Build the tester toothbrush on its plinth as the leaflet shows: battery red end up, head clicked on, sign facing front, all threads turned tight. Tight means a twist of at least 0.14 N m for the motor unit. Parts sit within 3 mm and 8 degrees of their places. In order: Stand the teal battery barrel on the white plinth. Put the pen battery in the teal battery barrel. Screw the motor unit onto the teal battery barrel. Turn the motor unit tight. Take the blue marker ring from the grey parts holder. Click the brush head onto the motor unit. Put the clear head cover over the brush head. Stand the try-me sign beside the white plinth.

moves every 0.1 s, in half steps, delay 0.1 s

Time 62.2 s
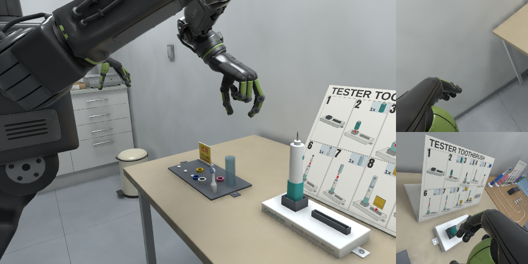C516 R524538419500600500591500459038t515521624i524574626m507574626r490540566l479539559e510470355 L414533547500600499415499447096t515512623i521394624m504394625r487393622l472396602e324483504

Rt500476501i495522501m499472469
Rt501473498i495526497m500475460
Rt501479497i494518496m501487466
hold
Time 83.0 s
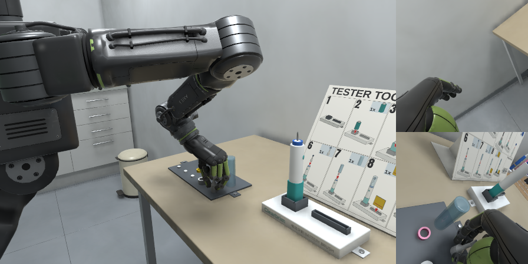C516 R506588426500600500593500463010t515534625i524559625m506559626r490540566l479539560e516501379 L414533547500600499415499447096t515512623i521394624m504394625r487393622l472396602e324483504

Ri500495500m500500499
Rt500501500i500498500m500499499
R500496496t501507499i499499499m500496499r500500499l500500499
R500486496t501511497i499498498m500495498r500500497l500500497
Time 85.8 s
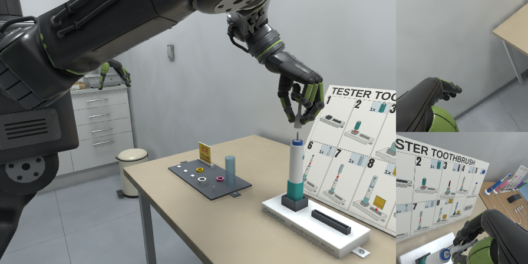C516 R551538395500600499593499462007t515534624i523556625m506556625r490543556l478542551e508478331 L414533547500600499415499447096t515512623i521394624m504394625r487393622l472396602e324483504

R498504498496514498500
R500506500496516498500
R500506500496516498500
R498506498496512498500
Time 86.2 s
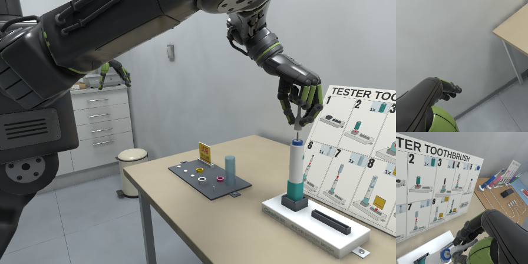C516 R551539396501600496588497453007t515534624i523556625m506556625r490543556l478542551e509478334 L414533547500600499415499447096t515512623i521394624m504394625r487393622l472396602e324483504

R498506498
R500508496500500500500
R500508496
R498508496
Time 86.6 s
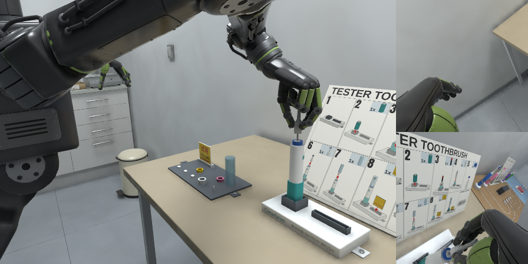C516 R551541395502600495587496451007t515534624i523556625m506556625r490543556l478542551e510478337 L414533547500600499415499447096t515512623i521394624m504394625r487393622l472396602e324483504

R498508498
R500510498
R500510498t500510497
R500498498t500512497m500494498
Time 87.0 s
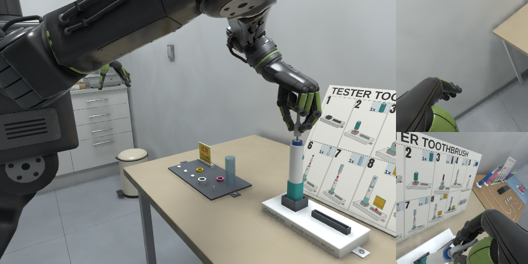C516 R551542396502600495587496451007t515534624i523556625m506556624r490543556l478542551e510479337 L414533547500600499415499447096t515512623i521394624m504394625r487393622l472396602e324483504

Ri499495498m500494497
hold
Rt501512496
hold
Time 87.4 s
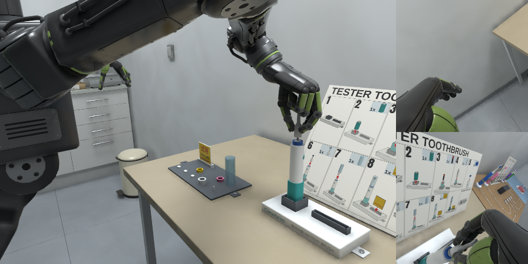C516 R551543395502600495587496451007t515534624i523556625m506556625r490543556l478542551e511479337 L414533547500600499415499447096t515512623i521394624m504394625r487393622l472396602e324483504

hold
hold
R500500498t501513496i499494498m500492497
R500504496t501514495i499493498m500492496
R498508496
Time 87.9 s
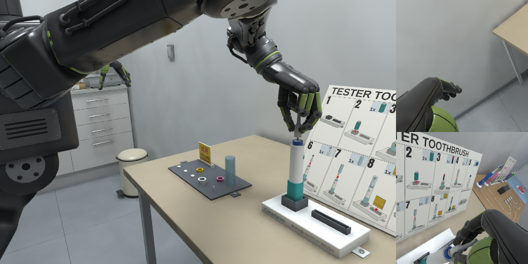C516 R551543396502600495587496451007t515535624i524556625m506556625r490543556l478542551e511479337 L414533547500600499415499447096t515512623i521394624m504394625r487393622l472396602e324483504

R498510498
R500512498t501516494i498493497m499491495
R500512496t502519493i498492497m499490495
R500514496t502521492i498491496m499489494
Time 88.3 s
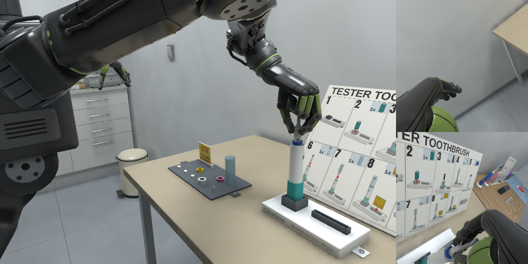C516 R551544396502600495587495451006t514534624i524555625m506556624r490543556l478542551e511479337 L414533547500600499415499447096t515512623i521394624m504394625r487393622l472396602e324483504

R500516496m499489495
R500520496
R500522496i498492497
R500524496
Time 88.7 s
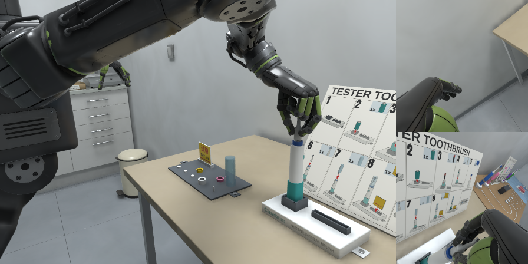C516 R551545396503600495587495451005t514535623i524555624m506556624r490543556l478542551e511480337 L414533547500600499415499447096t515512623i521394624m504394625r487393622l472396602e324483504

R500520496
Rt504520493
R502500496500500502500
R502500496
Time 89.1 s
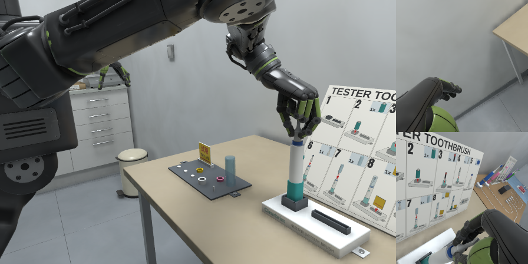C516 R551546396503600495587495451005t514535623i524555625m506556625r490543556l478542551e511480337 L414533547500600499415499447096t515512623i521394624m504394625r487393622l472396602e324483504

hold
hold
hold
hold
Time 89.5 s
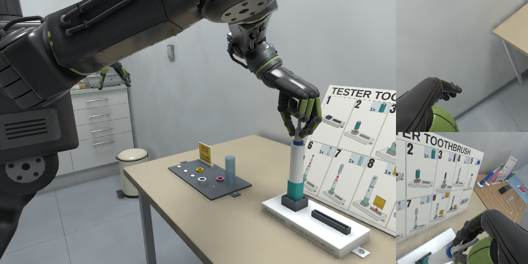C516 R551545396502600495587496451005t514535624i524556625m506556625r490543556l478542551e511480337 L414533547500600499415499447096t515512623i521394624m504394625r487393622l472396602e324483504

R500498498
hold
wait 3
R498502496t502510497i499495498m500494497
R498504496t500499500i500499500m500499500
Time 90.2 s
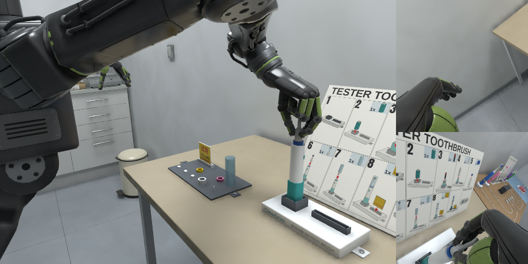C516 R551545396502600495587496451005t515535624i524556625m506556625r490543556l478542551e511480337 L414533547500600499415499447096t515512623i521394624m504394625r487393622l472396602e324483504

R498504496t500498500i500502500m500502500
Rt500496500i500505500m500504500
Rt500491500i501512500m500513500r500499502l500499501
R500498498t501484500i500518500m500519500r500500504l501497503
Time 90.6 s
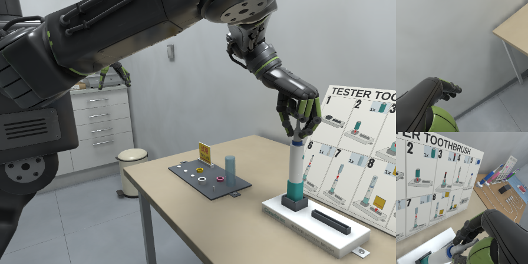C516 R551546396502600495587496451010t514532624i524558625m506558625r490543556l478542551e511480337 L414533547500600499415499447096t515512623i521394624m504394625r487393622l472396602e324483504

R500484498t501489500i499513500m500513500r500498506l501498506
R500466498t500495500r500499503l500499504
R498446496i499501500r500497504l500500502
R496430498500498500500t500501500m500499500r500498503l500500502
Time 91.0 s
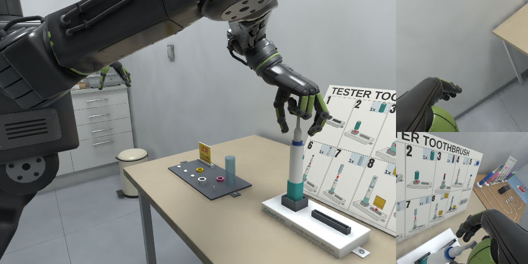C516 R551542396502600495587496451039t515519624i524574625m506574625r490541561l478540556e511479336 L414533547500600499415499447096t515512623i521394624m504394625r487393622l472396602e324483504

R490422507500486500500
R481428519500472502500r500500502
R461472543502462502500l500500502
R445520564502456500500r500501501e503494514
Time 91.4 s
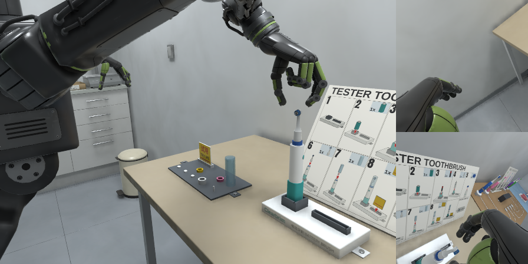C516 R549527398502600495592496460038t515520624i523574625m506573625r490539564l478540557e508474334 L414533547500600499415499447096t515512623i521394624m504394625r487393622l472396602e324483504

R437544571502454500500r500501501
R439550571502456502500l501500501
R441554568502456502500
R441558566502454502500
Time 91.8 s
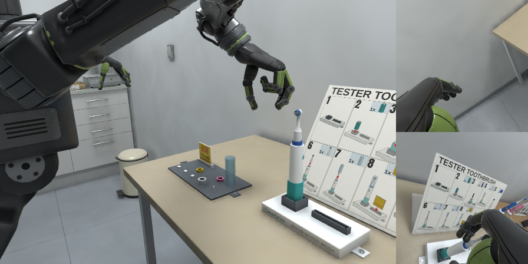C516 R536534413503600497600497493038t515520624i523574625m506573625r490540566l478540559e510474339 L414533547500600499415499447096t515512623i521394624m504394625r487393622l472396602e324483504

R444564560502454504500
R450570556502456504500
R459574545502460502500e514528531
R468574534502462502500
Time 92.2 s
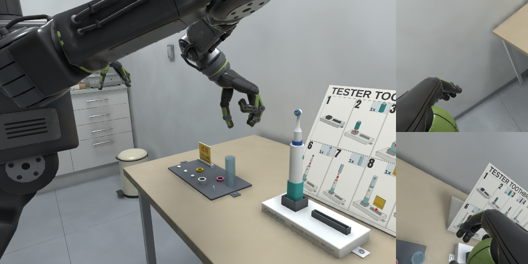C516 R524549428501600499596500528038t515520624i523574625m506573625r490540566l479540560e513480347 L414533547500600499415499447096t515512623i521394624m504394625r487393622l472396602e324483504

R480566522502468502500
R491556509502476502500
R496542502502486500500
R498528498500494500500
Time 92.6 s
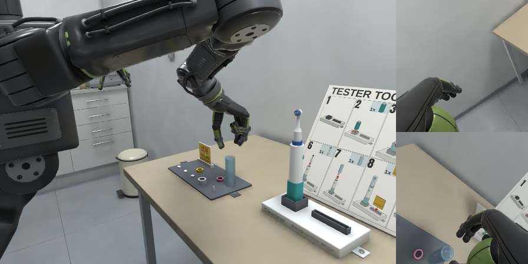C516 R518564434500600499586501550038t515520624i523574625m506573625r490540566l479540560e516487351 L414533547500600499415499447096t515512623i521394624m504394625r487393622l472396602e324483504

R498514498
hold
R500498498
hold
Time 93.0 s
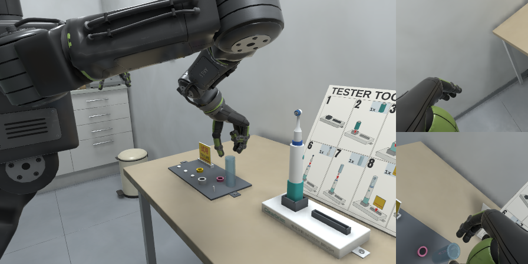C516 R518568434499600499585501553038t515520624i523574625m506573625r490540566l479540560e516489352 L414533547500600499415499447096t515512623i521394624m504394625r487393622l472396602e324483504

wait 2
R500508498
R502520498
R502532498
R500538498
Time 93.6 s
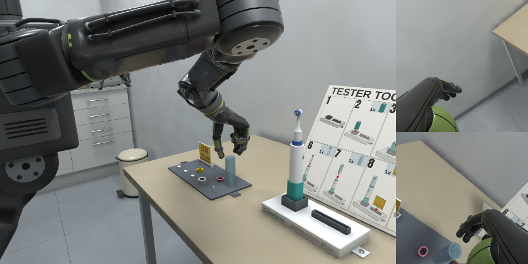C516 R518570434500600499585501553038t515520624i523574625m506573625r490540566l479540560e517491352 L414533547500600499415499447096t515512623i521394624m504394625r487393622l472396602e324483504

R500530498
R500518498
R500508496
hold
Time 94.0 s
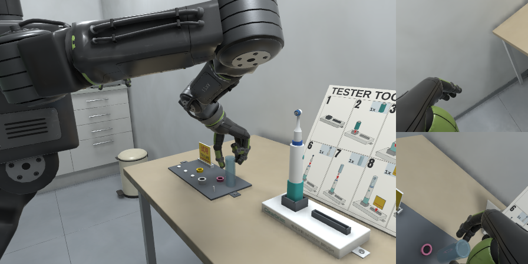C516 R518577434499600499585501553038t515520624i523574625m506573625r490540566l479540560e517495354 L414533547500600499415499447096t515512623i521394624m504394625r487393622l472396602e324483504

hold
hold
Rt500504500i500496500m500496500
hold
Ri500496500m500496500
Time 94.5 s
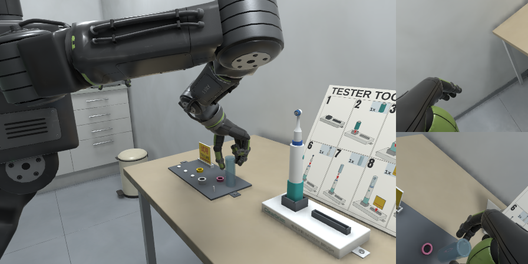C516 R518577434499600499585501553037t515521624i523573625m506572625r490540566l479540560e517495353 L414533547500600499415499447096t515512623i521394624m504394625r487393622l472396602e324483504

Rt500503500i500496500m500496500
Rt500503500i500496500m500496500
Rt500503500i500496500m500496500
Rt500503500i500496500m500496500
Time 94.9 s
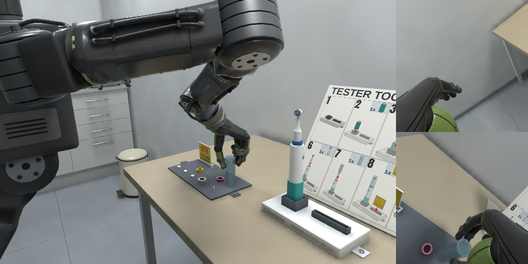C516 R518577434499600499585501553027t515525624i523567625m506567625r490540566l479540560e517495353 L414533547500600499415499447096t515512623i521394624m504394625r487393622l472396602e324483504

Rt500504500i500496500m500496500
Rt500499500i500501500m500501500
R500496498t500507498i500498499m500498499r500500499l500500499
R500484498t501515496i499495498m500494497r500500497l500500497
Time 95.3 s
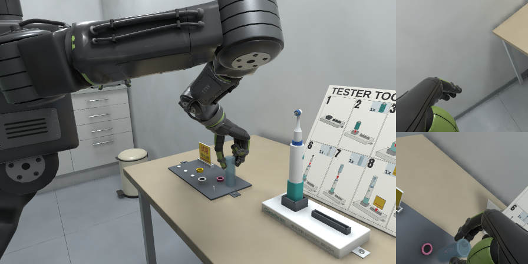C516 R518577434499600499585501553023t515526625i524565625m506564625r490540566l479540560e517495353 L414533547500600499415499447096t515512623i521394624m504394625r487393622l472396602e324483504

R502468496502498500500t502520494i499491497m500491496
R509450483t502518495r500500497e492466471
R520436470500496500500i499490498m499491497r500500497l501501498
R529422462500494500500l501501498
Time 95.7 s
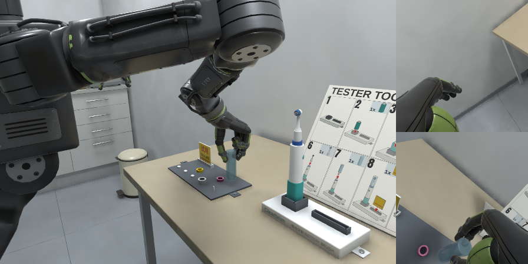C516 R519571433500600500585500553020t515529624i524565625m507564624r490540563l479540557e516491350 L414533547500600499415499447096t515512623i521394624m504394625r487393622l472396602e324483504

R535412455500492500500r500500497l501501498
R537408453500492500500r500500497l500500498
R537408453500492500500
R537408453500492500500i498491497r500501497l500500498e468476440
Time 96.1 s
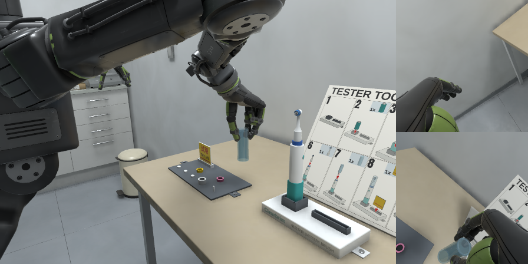C516 R527552424500600500582500558020t515529624i524564625m506563625r490540560l479541554e511483335 L414532547500600499415499447096t515512623i521394624m504394625r487393622l472396602e324483504

R539408453500492500500
R539408453498492500500
R539410451498492500500r499501499l500501498
R540412449500494500500
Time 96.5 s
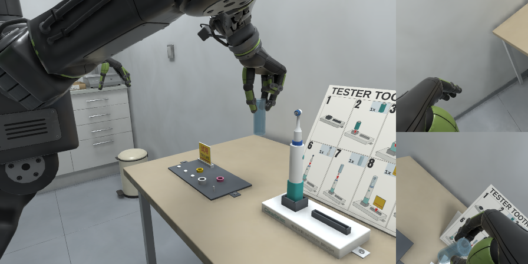C516 R536532414500600499578500562020t515528624i523564625m505563625r490541557l479541552e504480322 L414533547500600499415499447096t515512623i521394624m504394625r487393622l472396602e324483504

R540414449500494500500
R540424449498492500500r500501499e485492483
R541438451498492500500e487490487
R535470457
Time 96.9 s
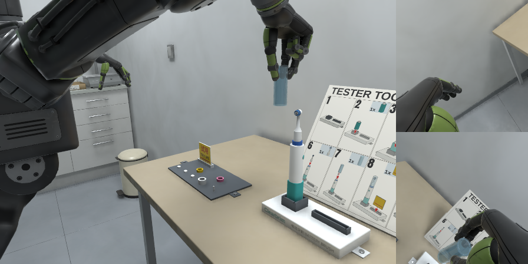C516 R545514403500600499575501566020t515528624i523564625m505563625r490542556l478542551e500479316 L414533547500600499415499447096t515512623i521394624m504394625r487393622l472396602e324483504

R528500466500496500500
R516520479
R507522489
R500512498
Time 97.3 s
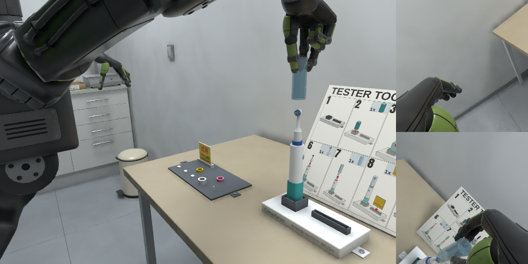C516 R551512396500600499573501569020t515528624i523564625m505563625r490542556l478542551e499481313 L414533547500600499415499447096t515512623i521394624m504394625r487393622l472396602e324483504

hold
hold
R498500498
hold
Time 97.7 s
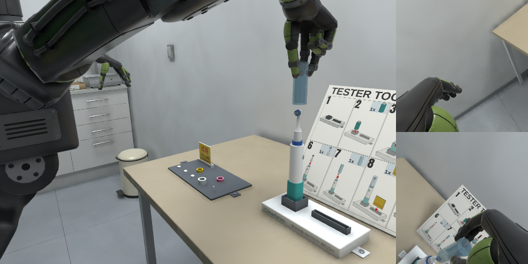C516 R552514396500600498573501569020t515528624i523564625m505563625r490542556l478542551e499481313 L414533547500600499415499447096t515512623i521394624m504394625r487393622l472396602e324483504

R500508496504500500500
R502516496506500500500
R500524496
R500528498
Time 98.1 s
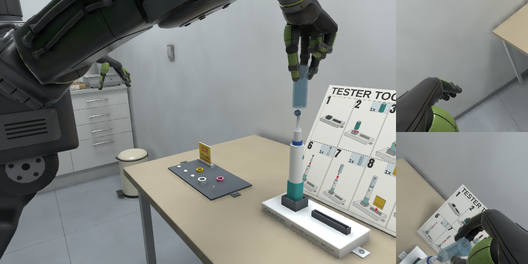C516 R552516395500600501573500569020t515528624i523564625m505563625r490542556l478542551e499483312 L414533547500600499415499447096t515512623i521394624m504394625r487393622l472396602e324483504

R500532500
R498532500
R500532498
R500532498
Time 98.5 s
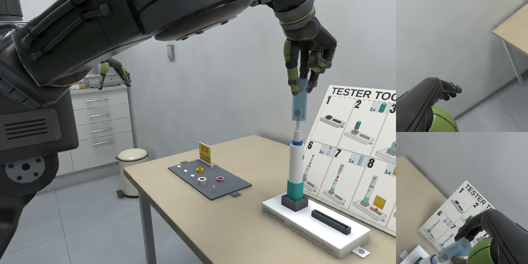C516 R552523395500600501573499569020t515528624i523564625m505563625r490542556l478542551e499486311 L414533547500600499415499447096t515512623i521394624m504394625r487393622l472396602e324483504

R500530498
R498530500
R498524500
R500518498502502500500
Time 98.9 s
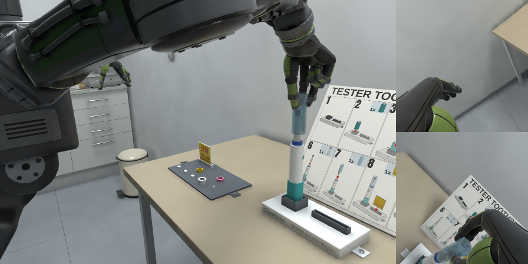C516 R551530395500600501573499569020t515528624i523564625m505563625r490542556l478542551e499488310 L414532547500600499415499447096t515512623i521394624m504394625r487393622l472396602e324483504

R500512498502516500500
R500508498500530500500e502490506
R498504500500536500500e503484508
R498502500500536500500t501518495r500501500
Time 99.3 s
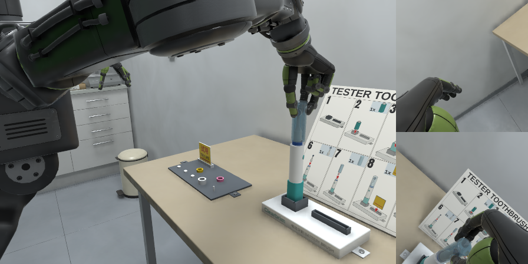C516 R552534395500600502580499560020t515528624i523564625m505563625r490542556l478542551e499488310 L414532547500600499415499447096t515512623i521394624m504394625r487393622l472396602e324483504

R500504498500536500500
R500504498500536500500
R498504498500536500500
R498504500500534500500
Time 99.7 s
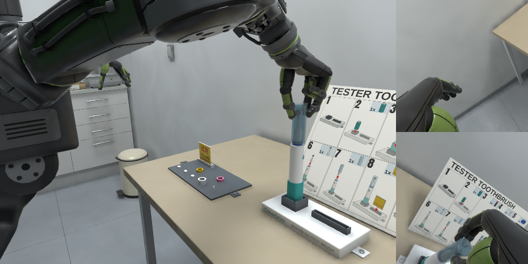C516 R552535395501600502594498535020t515529624i523564625m505563625r490543556l478542551e500486313 L414533547500600499415499447096t515512623i521394624m504394625r487393622l472396602e324483504

R500506500500520500500
R500506498
hold
hold
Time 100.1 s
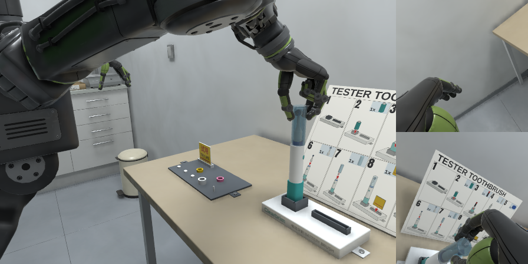C516 R551536395502600502598498520020t515529624i523564625m505563625r490543556l478542551e502485315 L414533547500600499415499447096t515512623i521394624m504394625r487393622l472396602e324483504

R500504498
hold
hold
R500498498500500500500
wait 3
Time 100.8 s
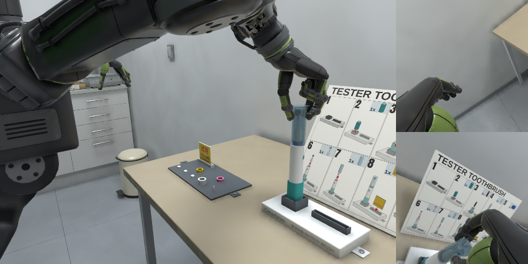C516 R551536395502600502598498520020t515529624i523564625m505563625r490543556l478542551e502485315 L414533547500600499415499447096t515512623i521394624m504394625r487393622l472396602e324483504

R500502498t501515496m501493498
R500504498500500502500t500506498i500497499m500497499
Rt500499500i500501500m500501500
Rt500497500i500503500m499503500
Rt500496500i500505500m500505500
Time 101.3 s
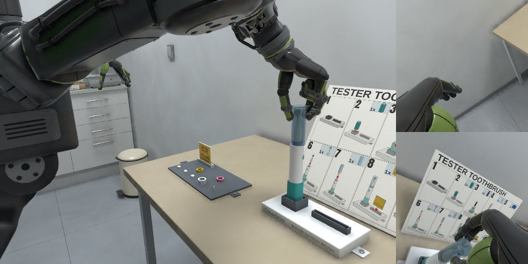C516 R551536395501600502598499520023t514527624i524565625m506564625r490543556l478542551e502485315 L414533547500600499415499447096t515512623i521394624m504394625r487393622l472396602e324483504

R500500498t500493500i500508500m500509500r500498503l500499503
R498484498r500497504
R498468498t501497500i500504500m501504500r500498507l501498506
R500448498r500499505l500499503
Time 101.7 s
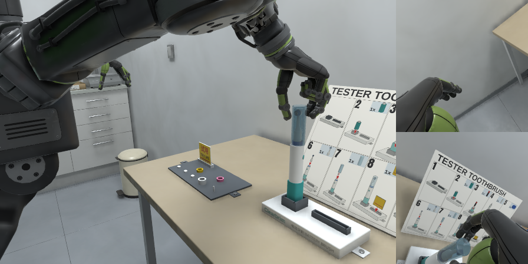C516 R551534395501600502598499520037t514520624i524573625m506573625r490541559l478541553e502484315 L414533547500600499415499447096t515512623i521394624m504394625r487393622l472396602e324483504

R496438504500498500500r500499503
R480458530498494500500r500500502l500500502
R462484557498490500500r500500502
R453510574498490500500r500500502e518468551
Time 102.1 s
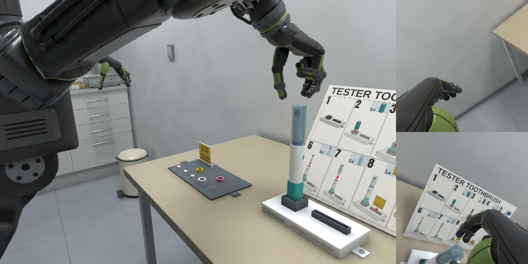C516 R549525400501600501597499523038t515520624i524573625m507573625r490540564l478540557e502481318 L414532547500600499415499447096t515512623i521394624m504394625r487393622l472396602e324483504

R452526580500492500500r500500502l500500502
R450534580500492500500
R450538578500490500500
R450538578500490500500
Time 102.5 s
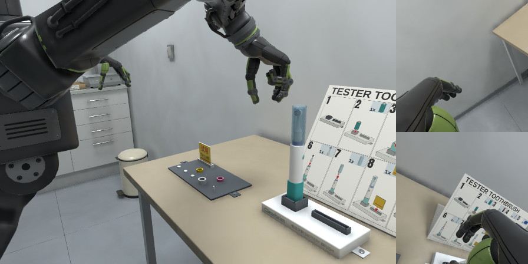C516 R538531418501600501595499530038t515520624i524573625m507573625r490540566l478540559e507475330 L414533547500600499415499447096t515512623i521394624m504394625r487393622l472396602e324483504

R451540576500490500500
R451540576500490500500e516494581
R451540576502490500500e512498581
R451542576500490500500e508502586
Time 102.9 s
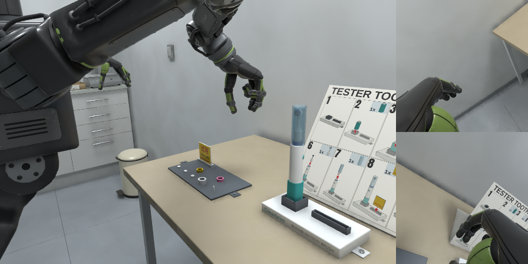C516 R526540435501600500593499537038t515520624i524573625m507573625r490540566l478540559e511474348 L414533547500600499415499447096t515512623i521394624m504394625r487393622l472396602e324483504

R451542574500492500500
R451542574500492500500
R453544572502490500500
R453546572502490500500
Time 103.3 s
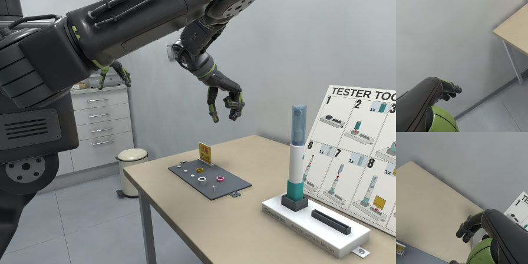C516 R515550452500600500590500544038t515520624i524573625m507573625r490540566l478540559e512476368 L414533547500600499415499447096t515512623i521394624m504394625r487393622l472396602e324483504

R455548569500490500500
R458550563500492500500
R464548555502492500500
R473544540500494500500
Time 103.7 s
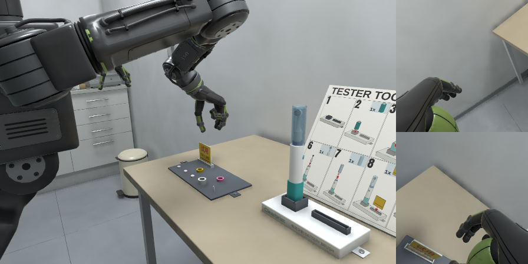C516 R506561468500600500587500550038t515520624i524573625m507573625r490540566l478540559e510483386 L414533547500600499415499447096t515512623i521394624m504394625r487393622l472396602e324483504

R480540528500496500500
R487532515502496500500
R494522506
R498512500
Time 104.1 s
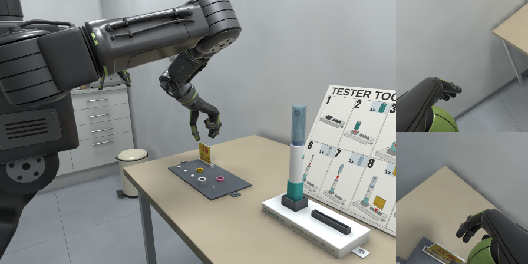C516 R502570474500600500585500553038t515520624i524573625m507573625r490540566l478540559e508489394 L414533547500600499415499447096t515512623i521394624m504394625r487393622l472396602e324483504

hold
hold
hold
R500508498t500511500i500489500m500489500
R500520496t500504500i500498500m500498500
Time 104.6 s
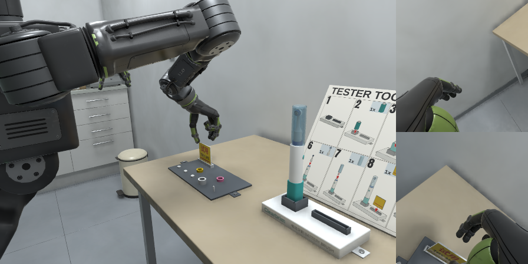C516 R502571474500600500585500553038t515520624i524573625m507573625r490540566l478540559e508490395 L414533547500600499415499447096t515512623i521394624m504394625r487393622l472396602e324483504

R500534496i500497500m500497500
R500540498t500503500i500495500m500496500
R498532498t500503500i500495500m500495500
R498518496i500495500m500495500
